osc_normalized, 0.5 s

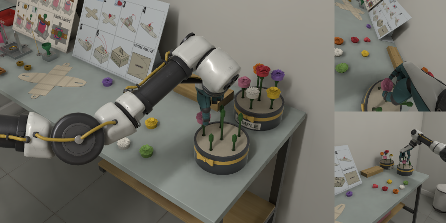R 503 -610 130, 0 0 -100, 91 42 0, 23, tips 15 20 124, 15 70 125, 7 45 63, -10 42 56, -22 42 51. Base. Camera -220 -827 725, 72 32 -61, 37 -93 -5

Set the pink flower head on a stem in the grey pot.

[-0.008, 0.004, -0.029, 0.000, 0.000, 0.000, 0.85, 0.000, 0.000, 0.000, 0.000, 0.000, 0.000, 0.000, 0.000, 0.000, 0.000, 0.000, 0.000, 0.000, 0.000, 0.000, 0.000, 0.000, 0.000]
